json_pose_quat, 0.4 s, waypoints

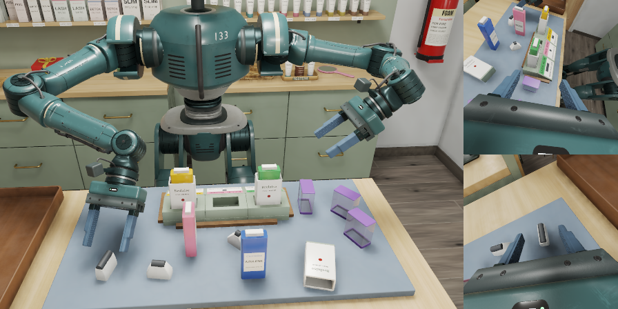R 595 -197 79, 72 -20 -67, -27 -96 0, 70. L 418 290 195, 4 -79 -61, -100 -5 0, 80. Base. Camera 1181 24 640, -85 5 -52, 6 100 0
{"right": {"position": [0.595, -0.197, 0.079], "rotation": [0.056, 0.904, -0.125, 0.405], "gripper": 0.070}, "left": {"position": [0.418, 0.290, 0.195], "rotation": [0.304, 0.650, -0.620, 0.318], "gripper": 0.080}, "base": [0.000, 0.000, 0.000]}

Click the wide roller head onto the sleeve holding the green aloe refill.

{"right": {"position": [0.609, -0.202, 0.044], "gripper": 0.044}, "left": {"rotation": [0.303, 0.649, -0.621, 0.318], "gripper": 0.081}}
